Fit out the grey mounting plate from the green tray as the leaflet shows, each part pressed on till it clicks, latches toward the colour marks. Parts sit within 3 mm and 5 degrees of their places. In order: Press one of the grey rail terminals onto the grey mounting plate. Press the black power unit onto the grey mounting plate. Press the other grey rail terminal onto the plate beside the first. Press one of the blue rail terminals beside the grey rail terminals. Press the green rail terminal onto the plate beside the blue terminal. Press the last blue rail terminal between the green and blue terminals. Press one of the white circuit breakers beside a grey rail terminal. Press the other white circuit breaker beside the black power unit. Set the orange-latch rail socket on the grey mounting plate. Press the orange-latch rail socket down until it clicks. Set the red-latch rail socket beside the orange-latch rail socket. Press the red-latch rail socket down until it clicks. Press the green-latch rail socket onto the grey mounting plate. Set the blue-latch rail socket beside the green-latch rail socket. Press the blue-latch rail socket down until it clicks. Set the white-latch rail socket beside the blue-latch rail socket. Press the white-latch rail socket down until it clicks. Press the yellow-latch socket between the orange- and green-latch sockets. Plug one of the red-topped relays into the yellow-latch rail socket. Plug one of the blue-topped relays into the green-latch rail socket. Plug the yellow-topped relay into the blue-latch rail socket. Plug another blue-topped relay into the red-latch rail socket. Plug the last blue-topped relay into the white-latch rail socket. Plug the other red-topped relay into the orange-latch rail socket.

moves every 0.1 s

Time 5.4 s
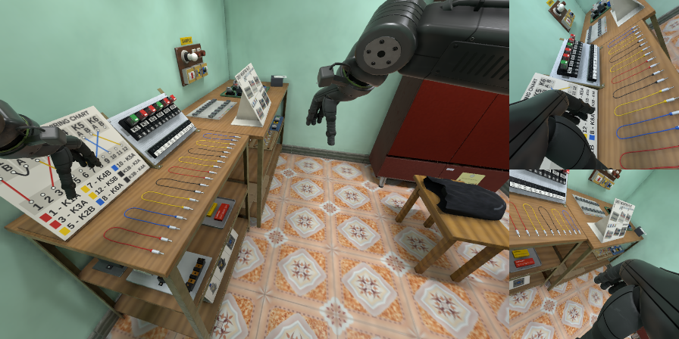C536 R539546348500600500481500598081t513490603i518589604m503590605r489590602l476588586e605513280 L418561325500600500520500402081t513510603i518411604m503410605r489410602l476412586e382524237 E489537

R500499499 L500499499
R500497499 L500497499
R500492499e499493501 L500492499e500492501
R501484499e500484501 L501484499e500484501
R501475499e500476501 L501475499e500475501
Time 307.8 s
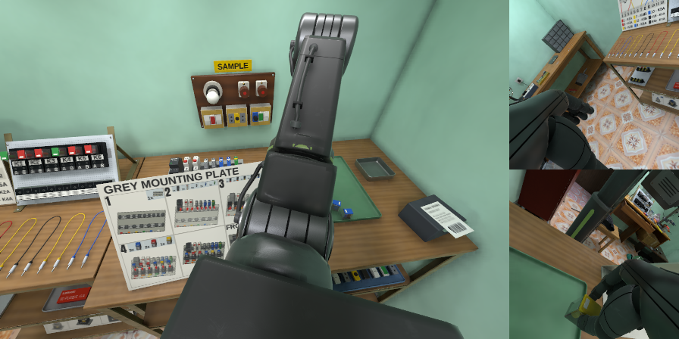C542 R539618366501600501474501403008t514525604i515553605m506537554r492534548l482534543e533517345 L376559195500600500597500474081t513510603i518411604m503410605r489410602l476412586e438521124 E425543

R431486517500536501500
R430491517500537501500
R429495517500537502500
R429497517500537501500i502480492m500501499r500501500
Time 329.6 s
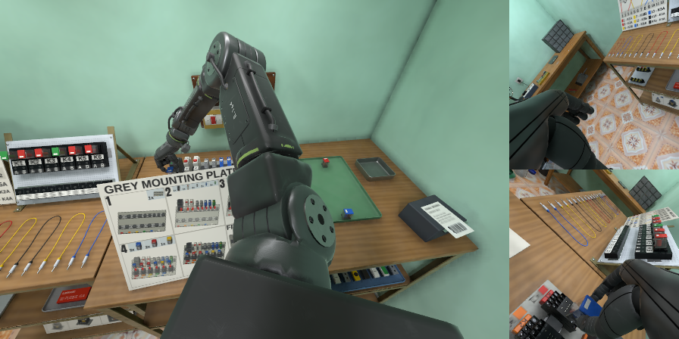C542 R427620377501600500401501484008t513525604i513553605m506538552r492536547l482535543e495527349 L377559195500600500597500474081t513510603i518411604m503410605r489410602l476412586e439521124 E425543

R478529495
R491523498
R498514500
hold
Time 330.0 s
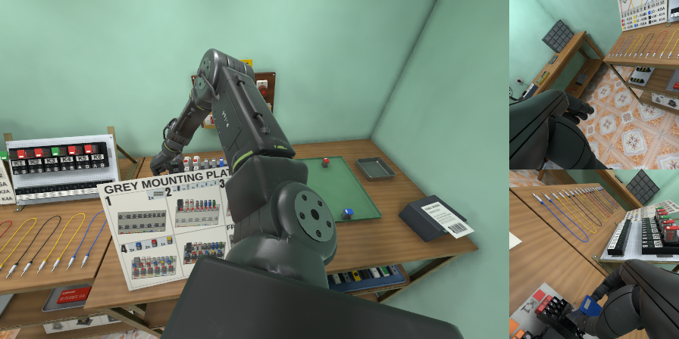C542 R422628376501600500401501487008t513525604i513553605m506538552r492536547l482535543e489533350 L377559195500600500597500474081t513510603i518411604m503410605r489410602l476412586e439522123 E425543

hold
hold
hold
R501500498
R501502498501499500500
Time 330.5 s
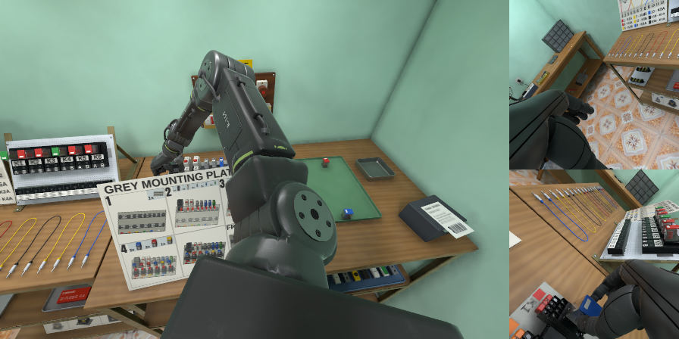C542 R422628376500600500401500487008t513525604i513553605m506538552r492536547l482535543e489534350 L377559195500600500597500474081t513510603i518411604m503410605r489410602l476412586e439521124 E425543

R501503498
R501503498501499499500
R501504499
R501504499t501521492l500501500
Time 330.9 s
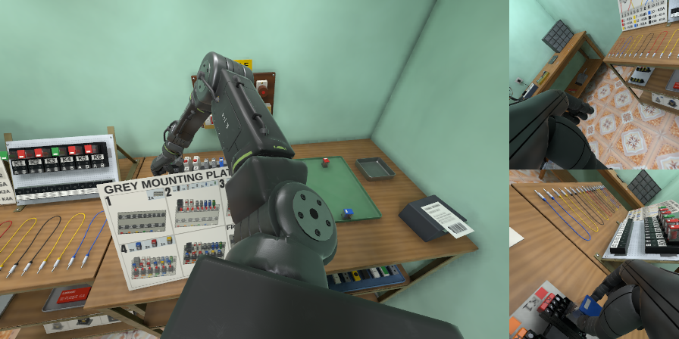C542 R422629376501600501401501486008t513525604i513553605m506538552r492536547l482535543e489534350 L377559195500600500597500474081t513510603i518411604m503410605r489410602l476412586e439522124 E425543

hold
hold
hold
hold
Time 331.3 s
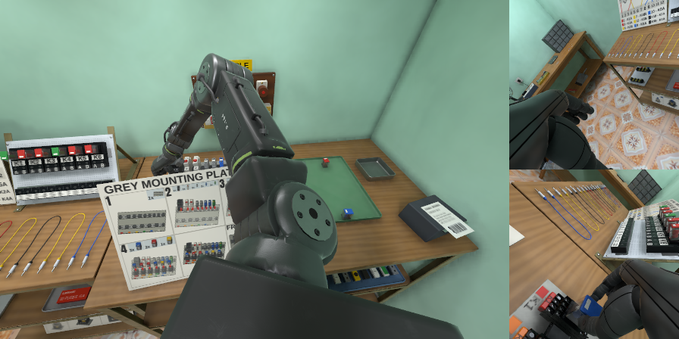C542 R422630376501600501401501486008t512525604i513553605m506538552r492536547l481535543e489535350 L377559195500600500597500474081t513510603i518411604m503410605r489410602l476412586e439521124 E425543

R501500499t503525489i505475489
R501503499t503526488i505474488
R501505499
R501507499t503526489
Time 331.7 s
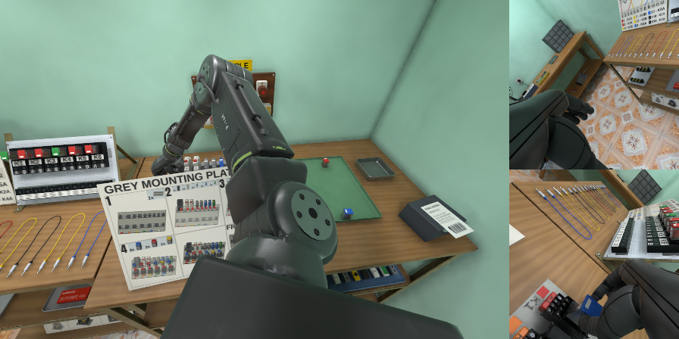C542 R422631376501600501401501486008t513525604i513553605m506538552r492536547l481535543e488536350 L376559195500600500597500474081t513510603i518411604m503410605r489410602l476412586e439522124 E425543

R501508500
R501510500
R501512501
R501514501
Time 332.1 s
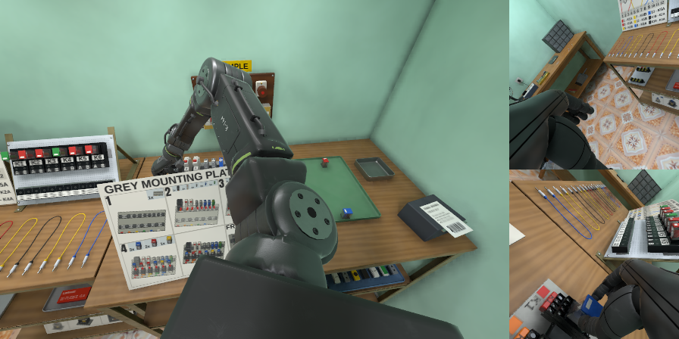C542 R422632376501600501401501486008t512525604i513552605m506538552r492536547l481535543e487537351 L376559195500600500597500474081t513510603i518411604m503410605r489410602l476412586e438522125 E425543

R500501501500500500500
hold
hold
hold
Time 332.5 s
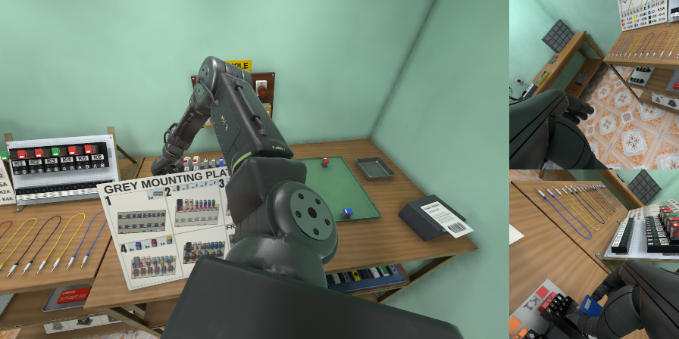C542 R422631376501600501401501486008t513524604i513552605m506538552r492536547l481535543e488536351 L376559195500600500597500474081t513510603i518411604m503410605r489410602l476412586e438521124 E425543

hold
R501502500
Rt502524491i504479491
R501501500t501510497i502491497
Rt500499500i500501500
R501500500t500499500
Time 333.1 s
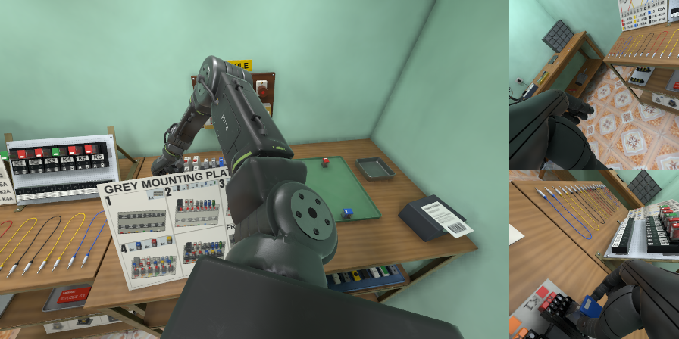C542 R422631376501600501401501486011t513523604i513553605m506538552r492536547l481535543e488536350 L376559195500600500597500474081t513510603i518411604m503410605r489410602l476412586e439522124 E425543

R501498500t500499500i500502500
R502493499t500499500i500502500
R502487499t500496500i500504500
R505479499500499500500t500493500i500507500m500499504r500498502l500500502
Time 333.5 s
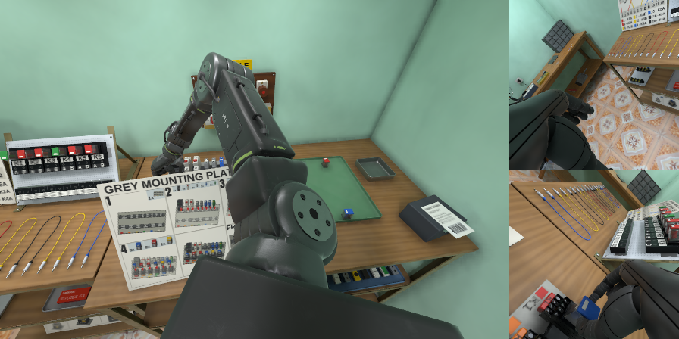C542 R423629375501600501401501486015t513520604i513557605m506538552r492536547l481535543e489535350 L377559195500600500597500474081t513510603i518411604m503410605r489410602l476412586e439521124 E425543

R509473501500497500500t500495500m500498506r500498505l501498504
R523474503500494500500m499499506r500499504l501498505
R539481506499489500500m499500506r500500503l500499503
R555489508500486500500r500500502l500500502
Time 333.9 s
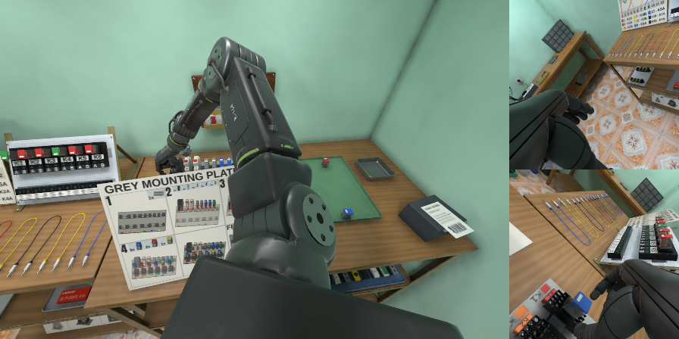C542 R430622377500600501402501479021t513516604i513562605m505537560r492534552l482534548e495529350 L377559195500600500597500474081t513510603i518411604m503410605r489410602l476412586e439522124 E425543

R565495509500483499500m500500503
R570498508500481499500r500500502l500500501
R572500507499481499500l500500501
R573501506499481499500r500500502
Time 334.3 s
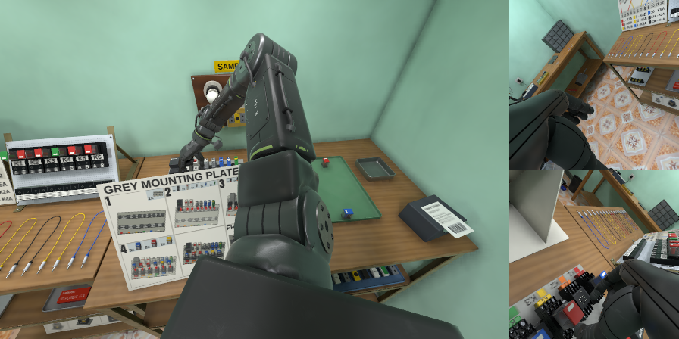C542 R451621380500600502408501460021t513516604i513562605m505536562r492534554l482534549e509528352 L376559195500600500597500474081t513510603i518411604m503410605r489410602l476412586e439522124 E425543

R573501504499481499500r500500502
R574500502499480499500l501499501
R574500500499480499500
R574500498500480499500
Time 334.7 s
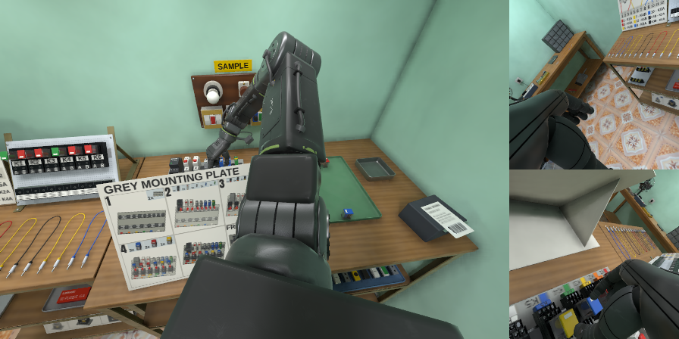C542 R475621381499600501419500441021t513516604i513562605m505536562r492534556l482533550e520527351 L376559195500600500597500474081t513510603i518411604m503410605r489410602l476412586e439522124 E425543

R573500496500481499500
R573499493500481499500
R573499490500481499500
R573499487499481499500e509491495
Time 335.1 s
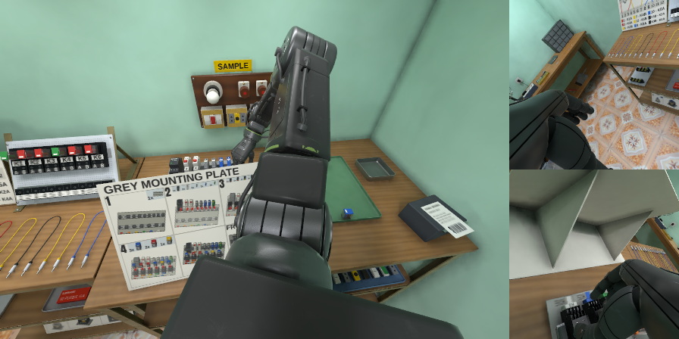C542 R497621379499600501433501426021t513516604i513562605m505536562r492534556l482533550e526524349 L376559195500600500597500474081t513510603i518411604m503410605r489410602l476412586e439522124 E425543

R572499485499481499500
R572499483499482499500
R571500481500482499500
R571500479500482499500
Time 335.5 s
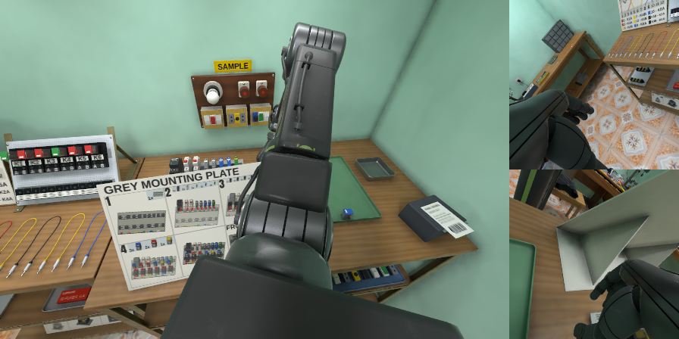C542 R520622374499600501449500414021t513516604i513562605m505536562r492534556l482533550e529522348 L376559195500600500597500474081t513510603i518411604m503410605r489410602l476412586e439522124 E425543

R570499477500482499500
R569499475499482499500
R569499474499483499500
R568499472500483499500
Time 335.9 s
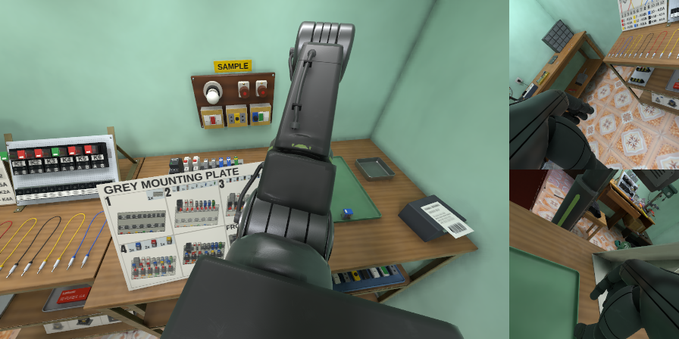C542 R542622366499600500466500406021t513516604i513562605m505536562r492534556l482533550e533520346 L376559195500600500597500474081t513510603i518411604m503410605r489410602l476412586e438522124 E425543

R568499471500483499500
R567499470500483499500
R567499469500483499500
R566501468500483499500
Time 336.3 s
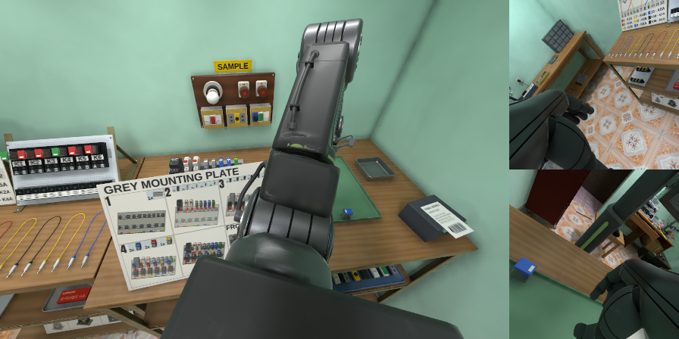C542 R563622357499600501484500401021t513516604i513562605m505536562r492534556l482533550e536520345 L376559195500600500597500474081t513510603i518411604m503410605r489410602l476412586e438522124 E425543

R565504468500484499500
R558512471499485499500
R549519476499488498500
R534524483500491498500
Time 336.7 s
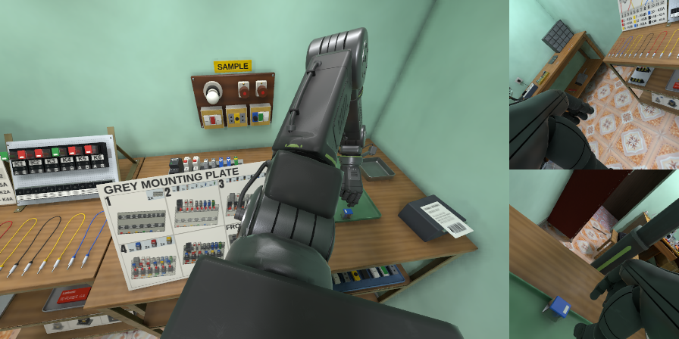C542 R580626348499600500499500400021t513516604i513562605m505536562r492534556l482533550e540524345 L376559195500600500597500474081t513510603i518411604m503410605r489410602l476412586e438522124 E425543

R520526490
R510520496
hold
R502504499
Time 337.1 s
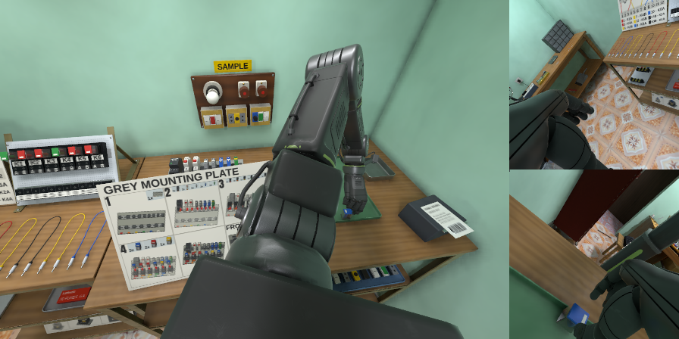C542 R584632346500600500502500400021t513516604i513562605m505536562r492534556l482533550e542530346 L376559195500600500597500474081t513510603i518411604m503410605r489410602l476412586e438522124 E425543

hold
hold
R500505500500499500500
R499511500
R499516500
